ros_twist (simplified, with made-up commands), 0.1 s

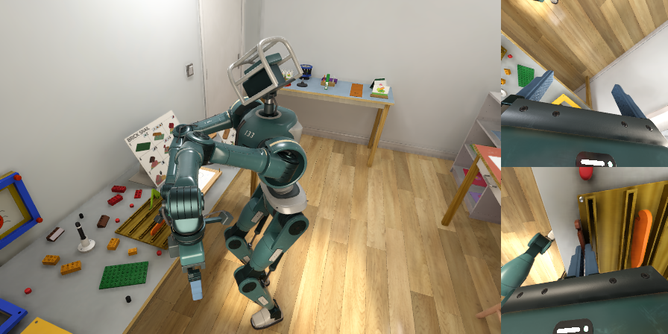R 436 61 28, 0 0 -100, 86 -51 0, 5. L 390 546 363, 0 0 -100, 0 100 0, 110. Base. Camera 394 982 932, -24 -80 -55, -96 27 3

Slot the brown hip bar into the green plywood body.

right_twist: {linear: {x: -0.001, y: 0.001, z: 0.066}, angular: {x: 0.00, y: 0.00, z: 0.00}}
right_gripper: {position: 0.000}
left_twist: {linear: {x: 0.000, y: 0.000, z: 0.000}, angular: {x: 0.00, y: 0.00, z: 0.00}}
left_gripper: {position: 0.110}
cmd_vel: {linear: {x: 0.000, y: 0.000}, angular: {z: 0.00}}
